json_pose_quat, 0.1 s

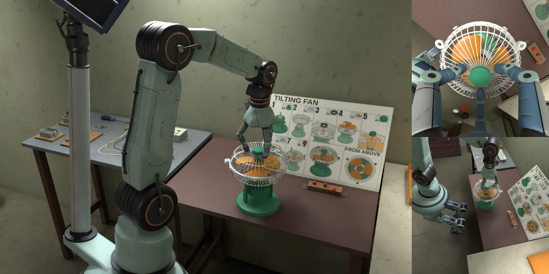R 387 -51 216, -1 0 -100, 47 -88 0, 59, tips 0 -37 146, 34 19 146, -32 19 146. Base. Camera -505 -633 797, 66 60 -45, 65 -76 -5
{"arm": {"position": [0.387, -0.051, 0.216], "rotation": [0.001, 0.971, 0.240, -0.005], "gripper": 0.059, "thumb": [0.000, -0.037, 0.146], "index": [0.034, 0.019, 0.146], "middle": [-0.032, 0.019, 0.146]}, "base": [0.000, 0.000, 0.000]}

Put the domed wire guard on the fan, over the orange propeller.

{"arm": {"position": [0.388, -0.051, 0.218], "rotation": [0.000, 0.971, 0.240, -0.003], "gripper": 0.057, "thumb": [0.000, -0.031, 0.146], "index": [0.031, 0.018, 0.148], "middle": [-0.027, 0.015, 0.146]}}
